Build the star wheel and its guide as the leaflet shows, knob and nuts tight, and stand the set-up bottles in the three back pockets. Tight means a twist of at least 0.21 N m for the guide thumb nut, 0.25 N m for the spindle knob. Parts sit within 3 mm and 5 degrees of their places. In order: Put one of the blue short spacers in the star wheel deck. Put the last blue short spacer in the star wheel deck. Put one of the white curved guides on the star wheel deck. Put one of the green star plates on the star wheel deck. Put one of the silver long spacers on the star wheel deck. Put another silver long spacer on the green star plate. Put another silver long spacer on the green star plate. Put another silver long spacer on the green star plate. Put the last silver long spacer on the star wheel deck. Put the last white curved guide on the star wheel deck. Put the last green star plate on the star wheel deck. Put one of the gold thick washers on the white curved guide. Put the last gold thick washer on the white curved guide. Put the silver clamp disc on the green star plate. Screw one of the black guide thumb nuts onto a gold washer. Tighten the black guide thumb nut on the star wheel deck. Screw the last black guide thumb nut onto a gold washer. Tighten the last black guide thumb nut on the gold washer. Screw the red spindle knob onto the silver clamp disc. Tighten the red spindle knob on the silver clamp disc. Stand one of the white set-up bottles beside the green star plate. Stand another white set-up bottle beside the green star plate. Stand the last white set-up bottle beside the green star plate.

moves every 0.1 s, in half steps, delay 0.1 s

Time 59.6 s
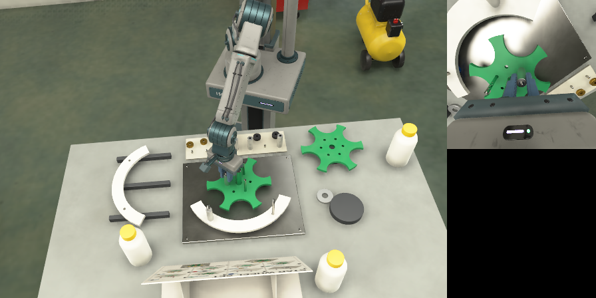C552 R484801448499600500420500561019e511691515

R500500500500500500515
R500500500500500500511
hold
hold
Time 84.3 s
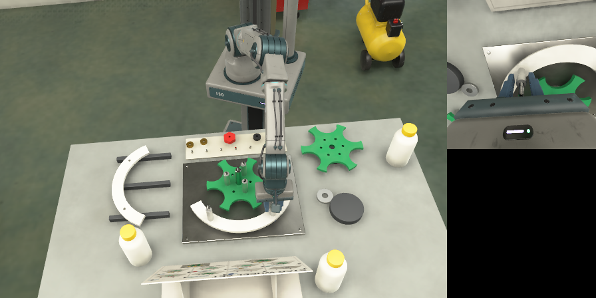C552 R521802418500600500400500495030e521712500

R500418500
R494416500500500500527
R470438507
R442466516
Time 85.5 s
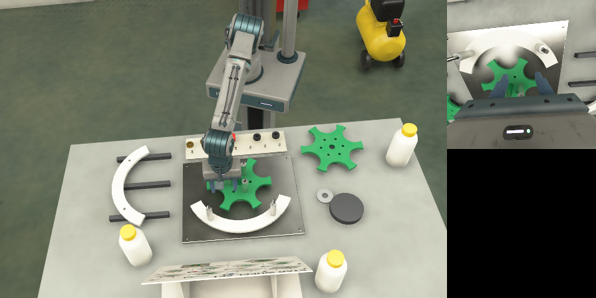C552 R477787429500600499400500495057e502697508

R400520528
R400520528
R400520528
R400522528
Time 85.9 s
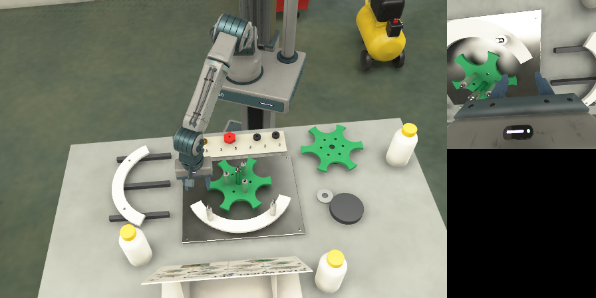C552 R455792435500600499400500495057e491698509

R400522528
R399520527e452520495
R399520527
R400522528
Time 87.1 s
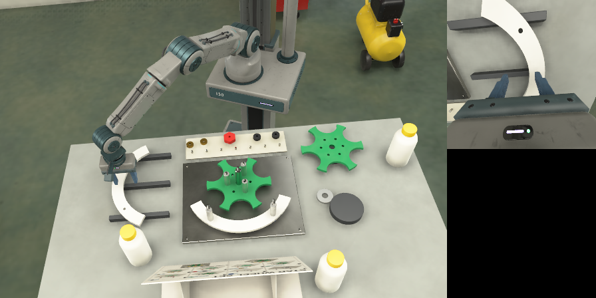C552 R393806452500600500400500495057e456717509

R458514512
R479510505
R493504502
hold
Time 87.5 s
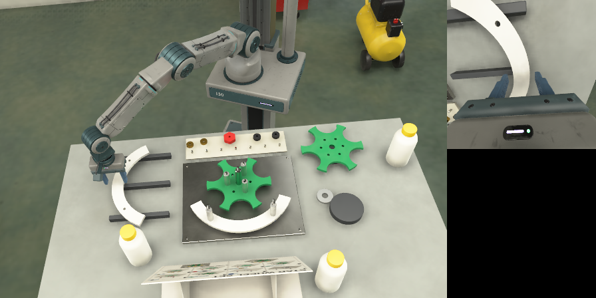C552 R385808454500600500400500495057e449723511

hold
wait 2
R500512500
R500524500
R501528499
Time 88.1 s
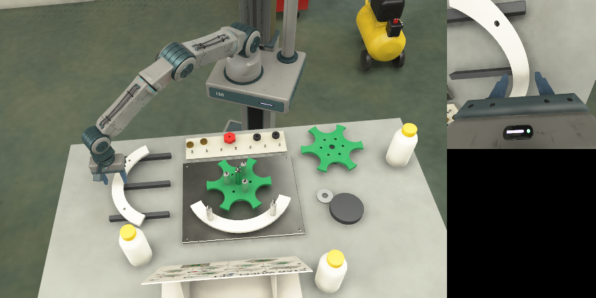C552 R385809454499600499400499495057e448724511

R500520500
R500512500
R500508500
R500506500
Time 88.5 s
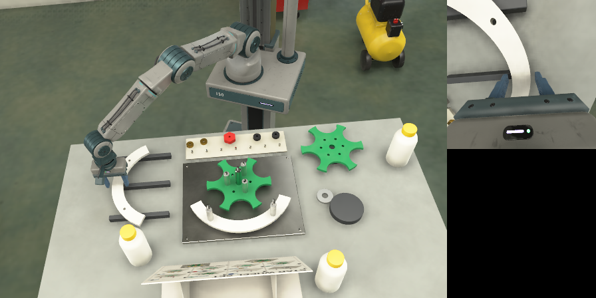C552 R385814454499600499400499495057e448726510

hold
hold
R500500500500500500460
R500500500500500500460
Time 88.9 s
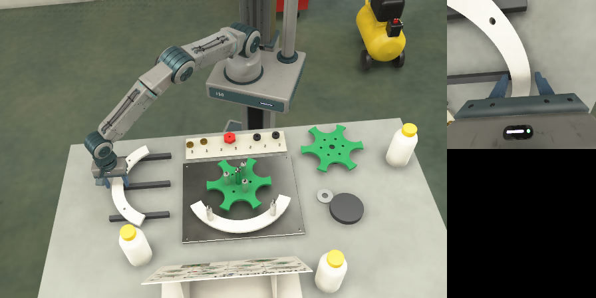C552 R385815454499600499400499495057e448726510

R500500500500500500460
hold
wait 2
R500470500
R503438500
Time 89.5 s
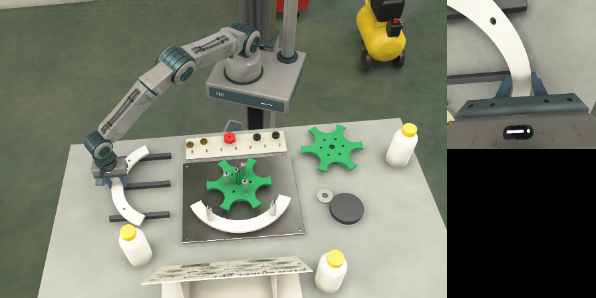C552 R385813454499600500400499495040e448725510

R514410494500494500500e521460504
R532402487501488499500
R555410475501478499500
R570424471500470500500
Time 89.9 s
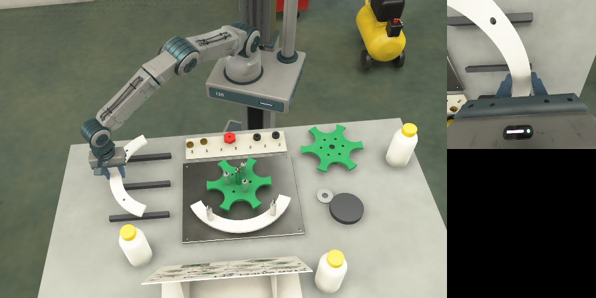C552 R392794452500600500401500486040e454716511

R584442465500466500500
R591454461500464500500
R594466460501462499500
R593472462501462499500
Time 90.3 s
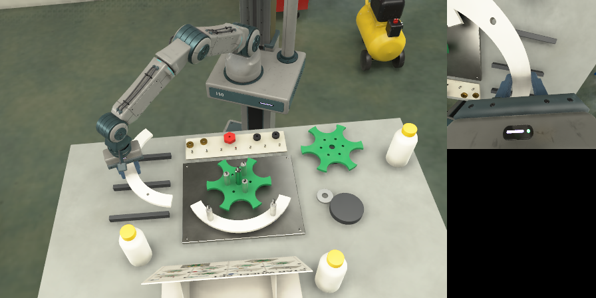C552 R411784444499600500408499460040e465706511

R593480459500462500500
R593486459500462500500
R594488460500462500500
R593490462501462499500
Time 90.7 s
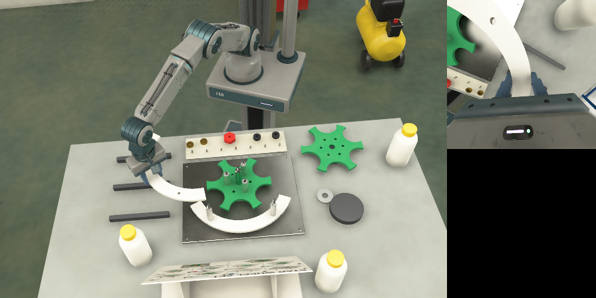C552 R431780435499600500423499436040e474702510

R594492460500462497500
R593494459499462499500e541500487
R591494461500462500500
R594494460500462500500
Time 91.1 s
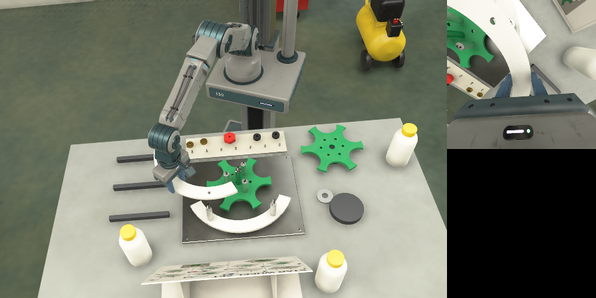C552 R448779428499600500442499419040e480702508

R593496462500464500500
R591498461500462500500
R594498460501462499500
R593498459501462499500
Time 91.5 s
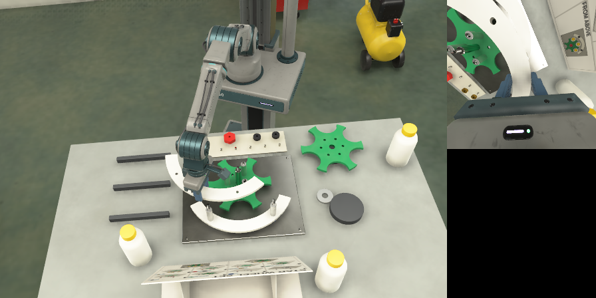C552 R468778419499600500467500406040e488704505

R593500459499462499500
R590502462499464499500
R579504468500468500500
R562506474500474500500
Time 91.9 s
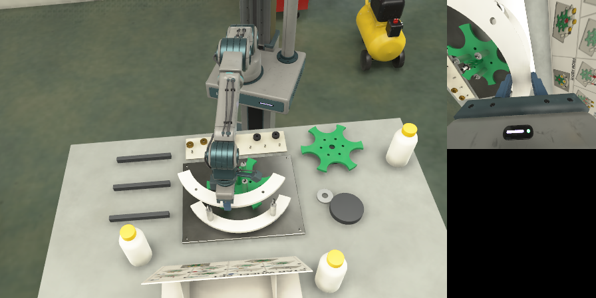C552 R490779410500600500496500400040e496713498

R539508485500484500500
R518508493
R506504497499498499500
hold
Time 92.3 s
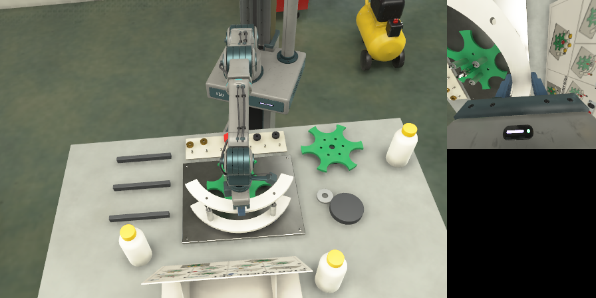C552 R495780408499600500504500400040e499716496

hold
hold
hold
R499516501501500501500
R499534501
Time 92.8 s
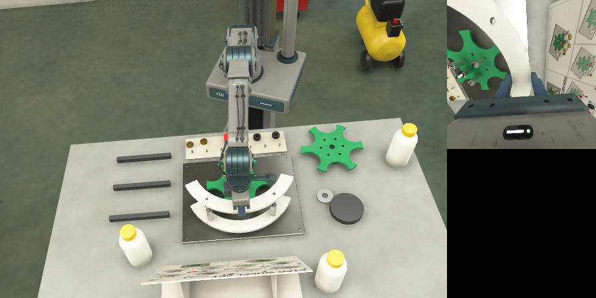C552 R495781408500600499504499400040e498716496

R499536501
R499524501
R499522501
R500528500
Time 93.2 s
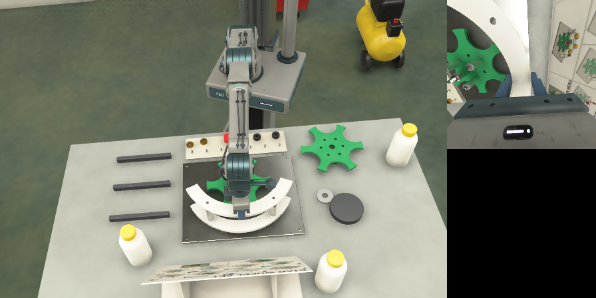C552 R495787408500600500504500400040e498717495

R500530500
R499526501
R499518501
R500520500
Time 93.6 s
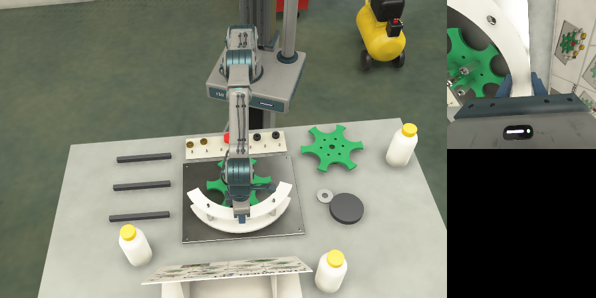C552 R495792408499600500504500400040e498718495

hold
hold
hold
R500510500
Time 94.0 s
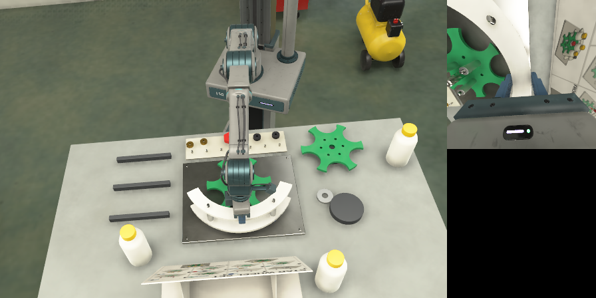C552 R495793408499600500504500400040e498719494

R500504500
R500502500
hold
hold
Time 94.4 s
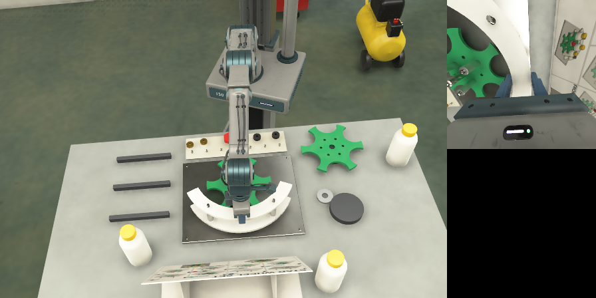C552 R495793408499600500504500400040e498719495

hold
R499506501
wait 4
R500508503
R501508501
R500508500
R500506497
R499506499
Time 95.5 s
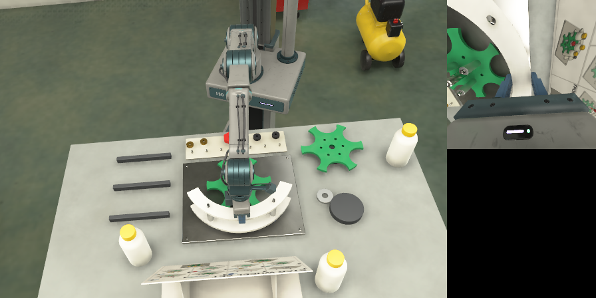C552 R495793408499600500504500400040e498719494

hold
R497506500
R497508500
R496508501
R497506503
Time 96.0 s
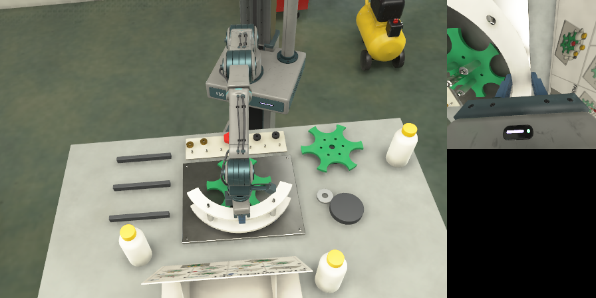C552 R495793408499600500504500400040e498719495

hold
R499508504
R500508506
R501508504
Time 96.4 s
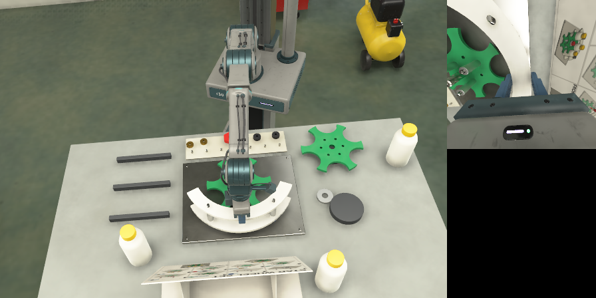C552 R495793408499600500504500400040e498718495

R503508503
hold
R504506501
R504506499
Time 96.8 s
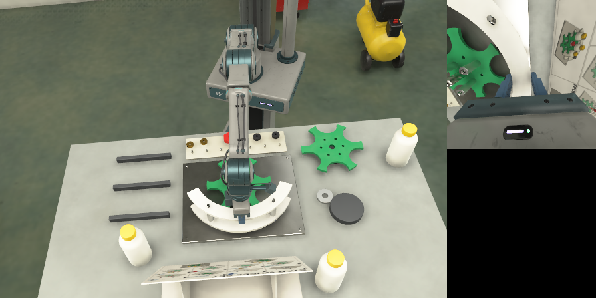C552 R495793408499600500504500400040e498718495

hold
R500500500
R500502503
R500504503500498500500
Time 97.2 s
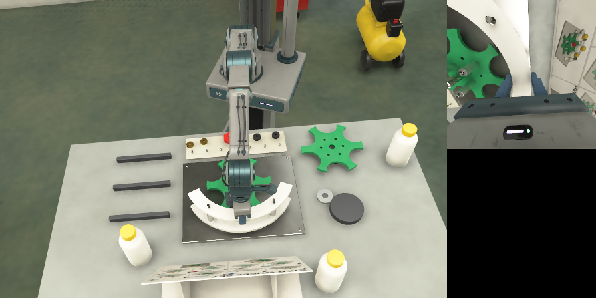C552 R496794408499600500504500400040e499718495

R500506500
R500506500
R500506500500500500500
R500506500499500499500
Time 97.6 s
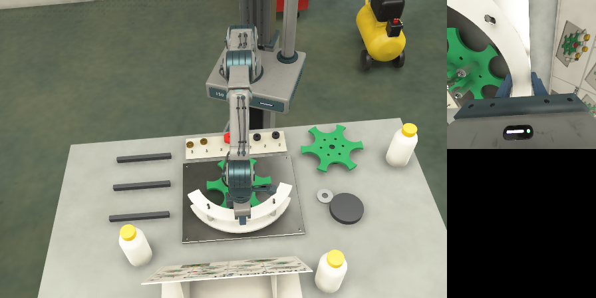C552 R496795408499600500505500400040e498719494

R500508500
R500510500
R500510500500500500500
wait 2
R500508500501500501500
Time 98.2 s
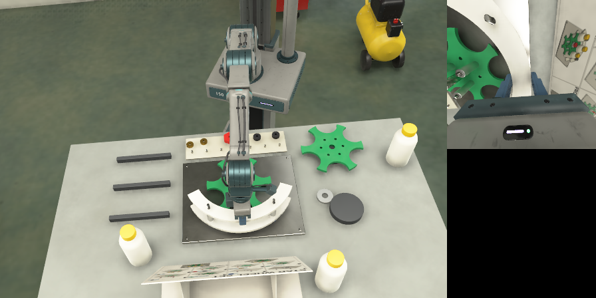C552 R496795408499600499505499400040e498718495

hold
R500500500500500500500
hold
hold
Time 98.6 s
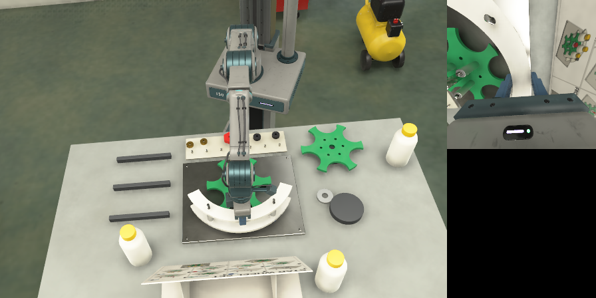C552 R496795408499600500505500400040e498719494

hold
hold
R500500500500500500514
R500500500500500500511
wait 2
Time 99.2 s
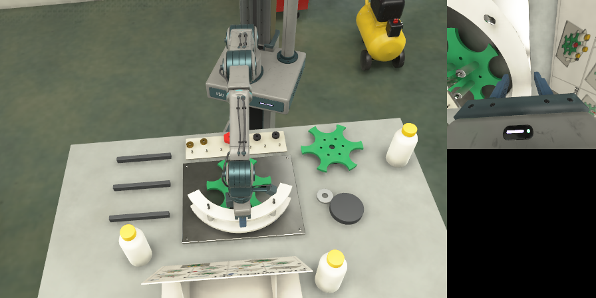C552 R496795408499600499505500400051e498719495

hold
hold
R500478500
R504460507
R524462532500500494500
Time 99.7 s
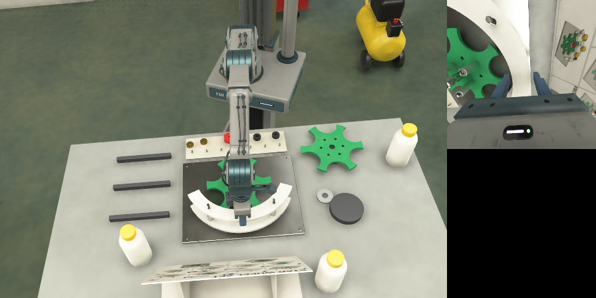C552 R496791408499600499505499400051e499717495

R549476559500500489500
R563488578500500486500
R572498587501500484500
R573506588503500486500
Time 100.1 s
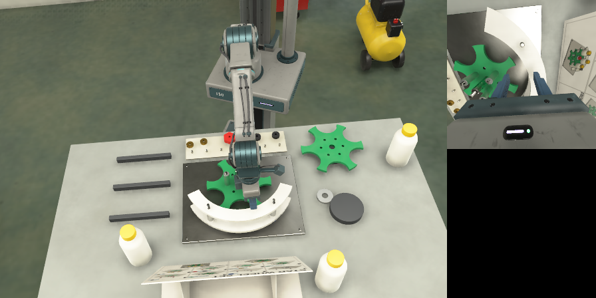C552 R506788421507600499505499400051e500704503

R572508587501500484500
R571508588501500484500
R571508588501500484500
R572510587501500484500
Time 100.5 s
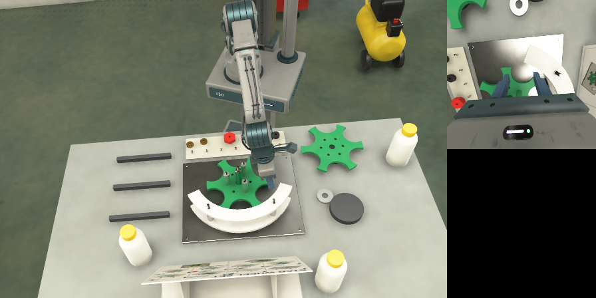C552 R524790442520598500505499400051e501688518

R572512587501500484500e511466544
R571514588501500484500
R572516587503500486500
R569518584503500486500
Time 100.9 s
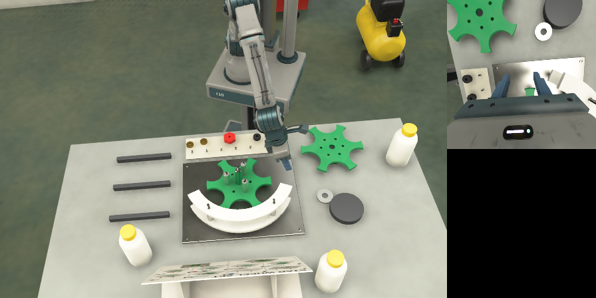C552 R537793459529596500505499400051e503683525

R569524584501498484500
R568532585501500484500
R563538578503500486500
R549544562501500490500
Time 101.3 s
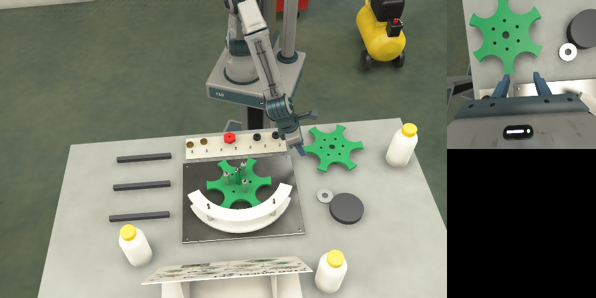C552 R552799477539592501504499400051e503680530

R535548542500500492500
R517536522
R504520507
R501508501
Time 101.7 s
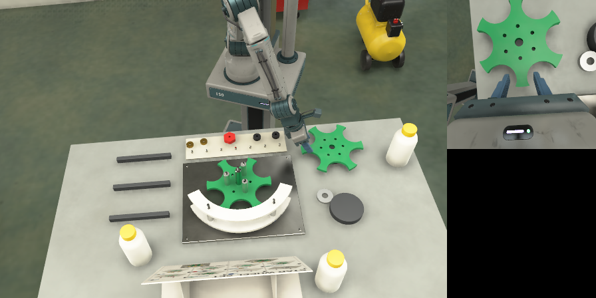C552 R558807484544590501504499400051e501683525

hold
hold
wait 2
R500520500
R501538499
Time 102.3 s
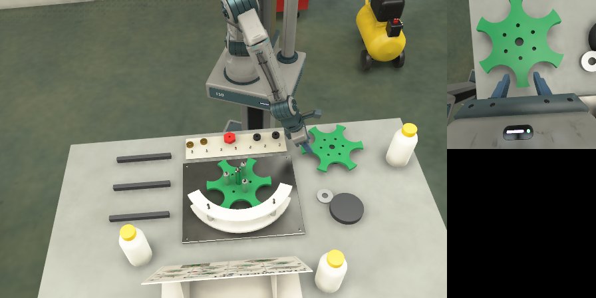C552 R559808484544590501504499400051e501684523

R501540499
R500530500
R499520501
R500512500
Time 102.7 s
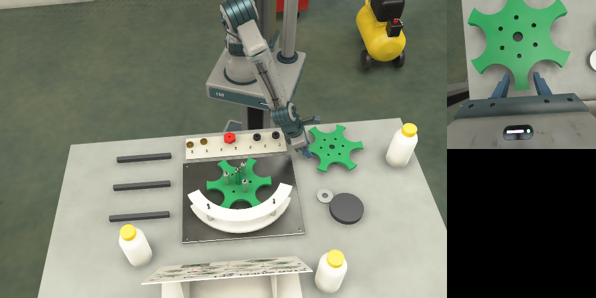C552 R559816484544590501505499400051e500689517

R500506500
hold
hold
R499500499500500500460
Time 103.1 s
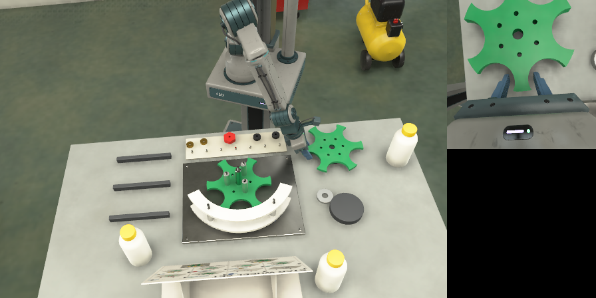C552 R559817484544590501504499400051e500689517

R500500500500500500460
R500500500500500500467
hold
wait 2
R500470500e509478523
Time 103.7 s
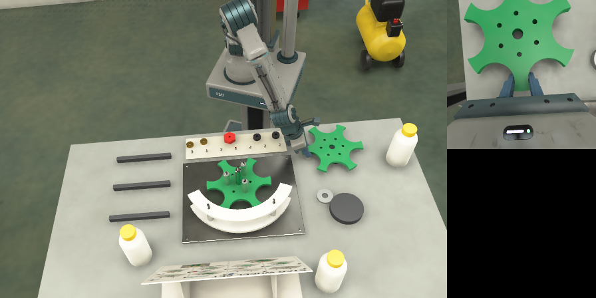C552 R559817484544590501504499400029e500689517

R496440499500502500500e509458548
R472422495499512499500e495448568
R442424488500522497500
R419430480501530499500
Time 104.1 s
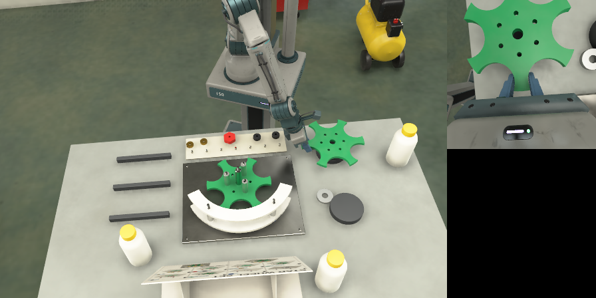C552 R555805483543590498499499400029e499679530

R412442479501536499500
R408452477500538500500
R404456479500538500500
R405460477500536497500
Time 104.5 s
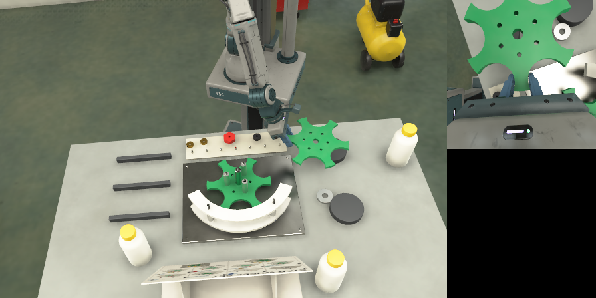C552 R535793479541590487472499404029e495673543

R405462477499536499500
R405464477500538500500
R404466479500538500500
R404468479500538500500
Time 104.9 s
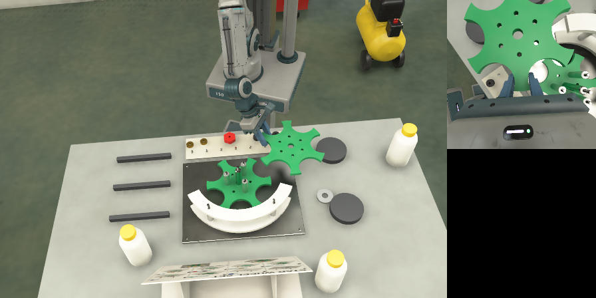C552 R517786475538590478450500413029e494670550

R404472479500538500500
R404474479499538499500
R406480479499536499500
R416494483500532500500
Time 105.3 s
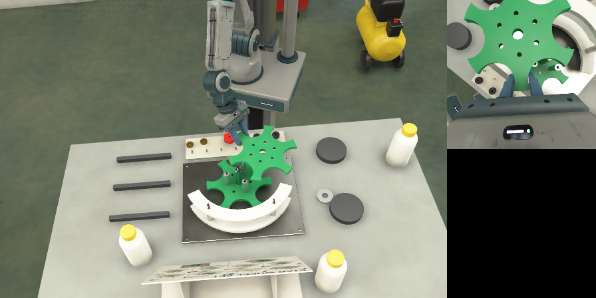C552 R494779469529590467425500434029e491669554

R433508485500526500500
R462514491
R484512496497504500500
R497506500497502500500
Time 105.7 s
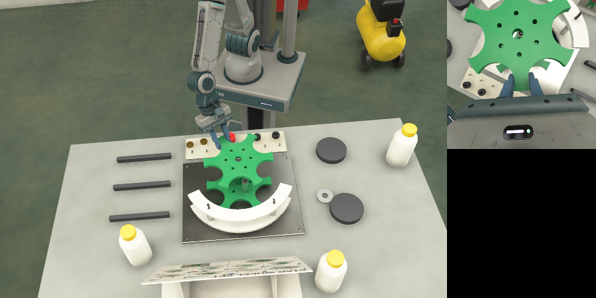C552 R482781467524590464416500445029e489670552

hold
hold
hold
hold
R500522500
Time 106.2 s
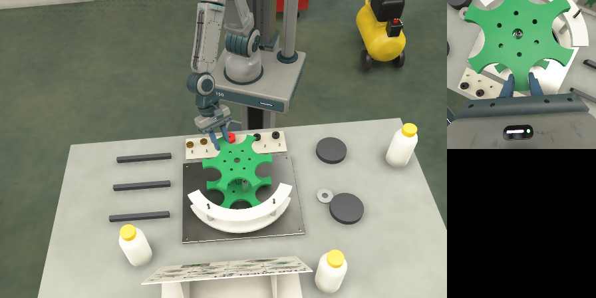C552 R482782467523590463416499446029e488670552

R500544500
R500552500
R500542500
R501530501
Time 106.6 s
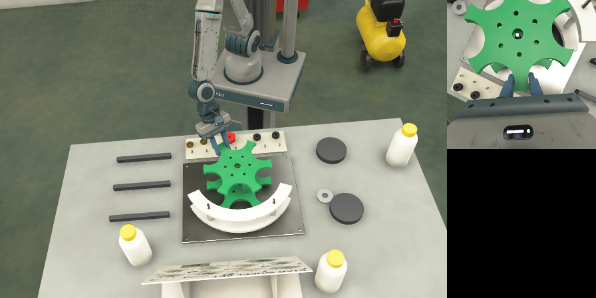C552 R482790467523590463416500446029e485672547

R500520500
R500516500
R500516500
R500514500
